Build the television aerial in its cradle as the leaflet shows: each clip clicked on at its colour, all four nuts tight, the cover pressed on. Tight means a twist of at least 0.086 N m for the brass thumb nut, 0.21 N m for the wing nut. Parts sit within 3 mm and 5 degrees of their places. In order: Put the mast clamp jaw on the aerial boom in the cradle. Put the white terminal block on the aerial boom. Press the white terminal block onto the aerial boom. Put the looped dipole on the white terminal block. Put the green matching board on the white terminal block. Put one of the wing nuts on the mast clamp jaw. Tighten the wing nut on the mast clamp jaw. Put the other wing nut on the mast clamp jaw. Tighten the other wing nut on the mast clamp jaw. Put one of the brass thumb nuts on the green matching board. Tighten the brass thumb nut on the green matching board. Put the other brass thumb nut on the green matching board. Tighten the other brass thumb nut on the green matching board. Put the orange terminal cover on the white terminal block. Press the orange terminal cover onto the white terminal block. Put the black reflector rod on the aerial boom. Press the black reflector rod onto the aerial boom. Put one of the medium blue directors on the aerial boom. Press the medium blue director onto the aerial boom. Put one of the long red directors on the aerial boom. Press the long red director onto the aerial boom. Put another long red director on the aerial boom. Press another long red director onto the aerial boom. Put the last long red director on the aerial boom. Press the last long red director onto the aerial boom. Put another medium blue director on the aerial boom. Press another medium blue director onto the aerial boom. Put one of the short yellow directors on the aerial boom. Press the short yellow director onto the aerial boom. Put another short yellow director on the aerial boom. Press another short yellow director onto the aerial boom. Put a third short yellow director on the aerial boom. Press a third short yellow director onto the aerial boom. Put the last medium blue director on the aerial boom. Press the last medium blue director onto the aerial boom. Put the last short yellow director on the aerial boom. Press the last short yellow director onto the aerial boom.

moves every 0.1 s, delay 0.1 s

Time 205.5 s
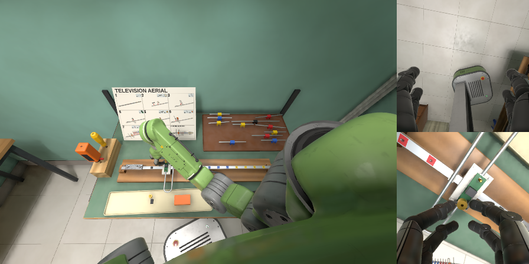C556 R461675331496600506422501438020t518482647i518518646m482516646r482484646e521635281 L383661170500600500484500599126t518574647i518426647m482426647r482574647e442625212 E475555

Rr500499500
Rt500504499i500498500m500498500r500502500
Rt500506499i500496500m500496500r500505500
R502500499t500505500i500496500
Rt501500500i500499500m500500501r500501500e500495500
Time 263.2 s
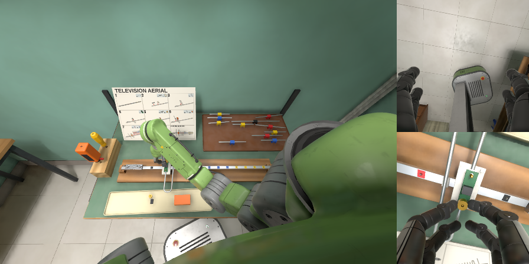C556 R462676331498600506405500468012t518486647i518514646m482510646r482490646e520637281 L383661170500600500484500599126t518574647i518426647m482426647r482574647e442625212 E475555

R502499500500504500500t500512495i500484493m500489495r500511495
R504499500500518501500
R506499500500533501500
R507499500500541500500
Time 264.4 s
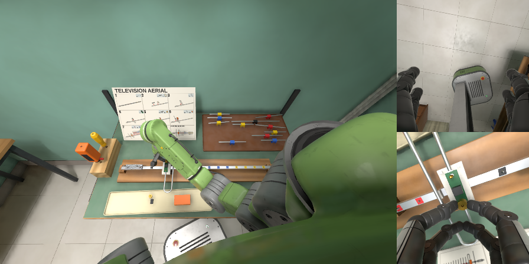C556 R465676331502600507404500529011t518486647i518513646m482506644r482494644e520638282 L383661170500600500484500599126t518574647i518426647m482426647r482574647e442625212 E475555

R497499500500468500500t500499500i500502500m500502500r500498500
R496500499500460500500t500499500i500502500m500502500r500498500
R496500499500461500500t500498500i500503500m500503500r500497500e502495499 Le500501500
R498499499500475500500t500497500i500503500m500503500r500497500
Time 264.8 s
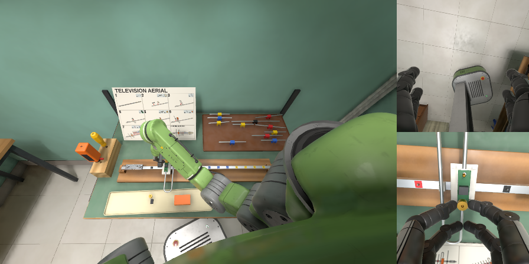C556 R462676331499600507403500476016t518484647i518516646m482509645r482491645e521637281 L383662170500600500484500599126t518574647i518426647m482426647r482574647e442625212 E475555

Ri500502500m500503500r500497500
R501500500m500506501r500494501
R501500500500500501500m500506501r500494501
Rm500506501r500494501
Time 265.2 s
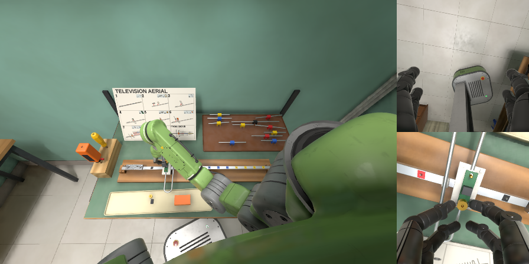C556 R462677331498600507405500468020t518482647i518518646m482514645r482486645e521637281 L383662170500600500484500599126t518574647i518426647m482426647r482574647e442626212 E475555

Rm500504501r500496501
Rt500504499i500498500m500499501r500501501
Rt500506500i500495500m500497501r500503501
R501499500m500496500
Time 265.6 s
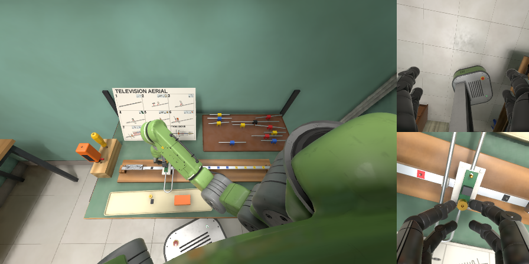C556 R462677331498600506405500468015t518485647i518516646m482516647r482484647e521637281 L383662170500600500484500599126t518574647i518426647m482426647r482574647e442626212 E475555

Rt501500500i500495500m500495500r500505500
Rt500503499i500497499m500497499r500503499
Rt500508496i500491496m500492496r500508496
Rt500513495i500485493m500487494r500513494
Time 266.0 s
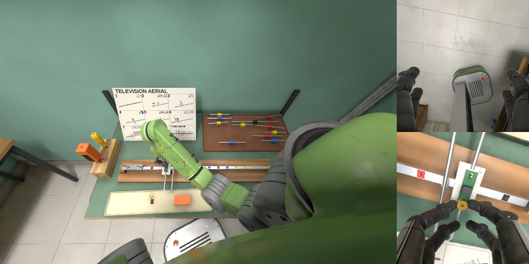C556 R462677331498600506405500468012t518486647i518514647m482511645r482489645e521637281 L383662170500600500484500599126t518574647i518426647m482426647r482574647e442626212 E475555

Rt500513494i500484493m500487494r500513494
R502499499500504500500
R504499500500518500500t500512495
R506499500500533500500i500484493
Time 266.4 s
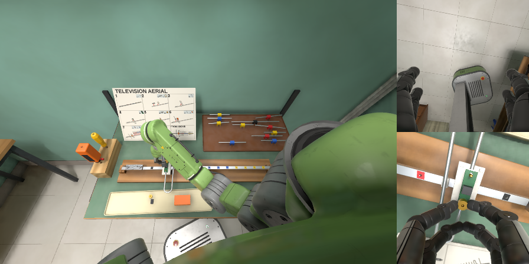C556 R463677331498600507402500479010t518487646i518513646m482506643r482494643e521637281 L383662170500600500484500599126t518574647i518426647m482426647r482574647e442626212 E475555

R507499500500541500500
R506499499500539500500
R504499499500525500500
hold
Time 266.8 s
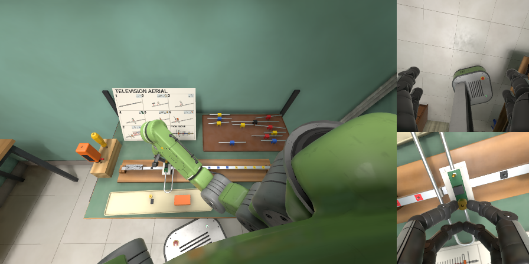C556 R465677331502600507404500529010t518487646i518513646m482506643r482494643e520638281 L383662170500600500484500599126t518574647i518426647m482426647r482574647e442626212 E475555

R501499500500502500500
hold
hold
R501499500500499500500t500509497i500489496m500494498r500506498
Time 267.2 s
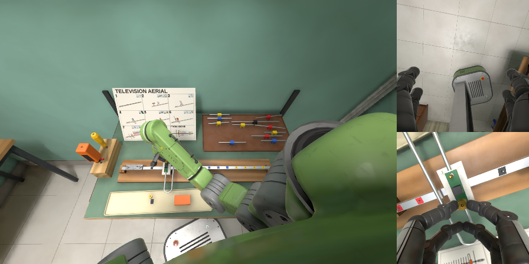C556 R465677332502600507405500530010t518487646i518513646m482506643r482494643e520638282 L383662170500600500484500599126t518574647i518426647m482426647r482574647e442626212 E475555

R500499500500496500500t500503499i500496499m500498499r500502499
R498500500500483500500t500499500i500501500m500501500r500499500
R496499500500468500500i500501500m500501500r500499500
R496499499500459500500t500499500i500502500m500502500r500498500
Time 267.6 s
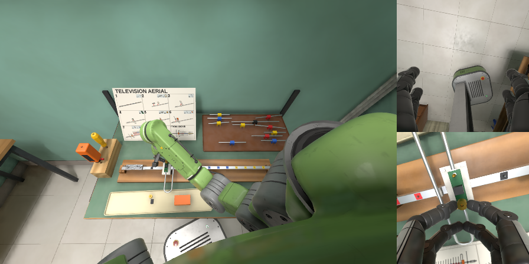C556 R463677332501600507400501506013t518485647i518514646m482507644r482492644e520638282 L383662170500600500484500599126t518574647i518426647m482426647r482574647e442626212 E475555

R496500499500460500500t500498500i500503500m500502500r500498500
R498500499500475501500t500498500i500503500m500503500r500497500
R500500499500491501500t500498499
Ri500501500m500504501r500496501
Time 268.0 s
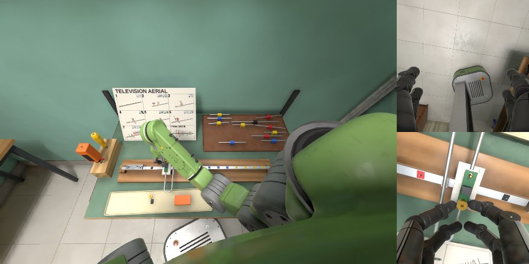C556 R462677331498600507405500468018t518483647i518517646m482510644r482490644e521637281 L383662170500600500484500599126t518574647i518426647m482426647r482574647e442626212 E475555

R501499500500500500500m500506502r500495502
R501499500t501500500m500506502r500494502
Ri500501500m500505502r500495502
Rt501502500i500498500m500500501r500500501
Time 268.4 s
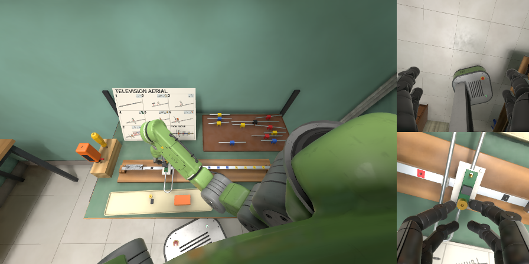C556 R462677331498600507405500468019t518482646i518518646m482516646r482484646e521637281 L383662170500600500484500599126t518574647i518426647m482426647r482574647e442626212 E475555

R502500499t500504500i500496500m500497501r500503501
Rt500504500r500504500
Rt500504500i500496500m500496500r500505500
Rt500501500i500499500m500499500r500501500
R501500500500501500500t500506497i500491496m500492496r500508496
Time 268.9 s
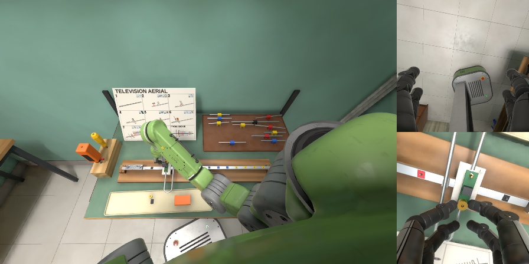C556 R462677331498600507405500468013t519485647i518515647m482512646r482488646e521637281 L383662170500600500484500599126t518574647i518426647m482426647r482574647e442626212 E475555

Rt500511495i500482492m500484493r500515493
Rt500515493i500478489m500480490r500519490
R502499500500502500500i500479491m500486493r500514493
R504499500500513500500t500515494m500486493r500515493
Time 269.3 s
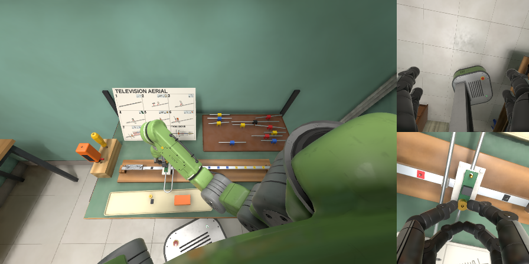C556 R462677331498600507405500469010t518487646i518513646m482505643r482494643e521637281 L383662170500600500484500599126t518574647i518426647m482426647r482574647e442626212 E475555

R505499500500526500500i500479491
R506499500500531500500i500479490r500514493
R506499500500530500500
R505499499500527501500
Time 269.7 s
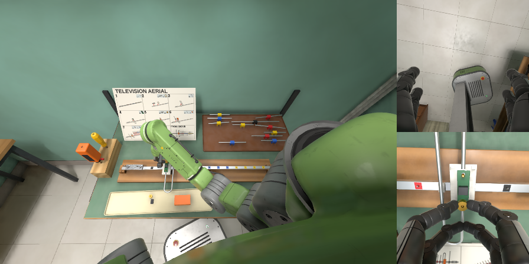C556 R464677332501600507400500504009t518487646i518513646m482505643r482495643e521638281 L383662170500600500484500599126t518574647i518426647m482426647r482574647e442626212 E475555

R504499499500522500500
R503499499500513500500
hold
hold
